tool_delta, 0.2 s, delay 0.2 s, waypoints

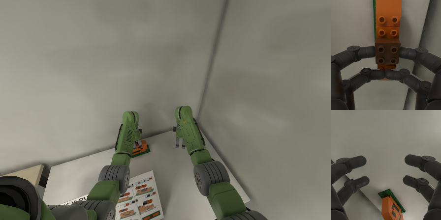R 96 720 470, 1 100 1, -12 1 -99, 54, tips 18 -35 135, 18 35 135, -18 35 135, -18 -35 136. L -194 775 485, -1 100 0, -36 -1 93, 27, tips 18 23 130, 18 -20 130, -18 -7 126, -18 6 126. Base. Camera 1626, 0 69 73, 100 0 0

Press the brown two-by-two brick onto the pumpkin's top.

R499499500500500500499t501500499i500500500m500501500r500500500 L500500500501499499508t500505500i500495500m500493501r500507501 B500500499
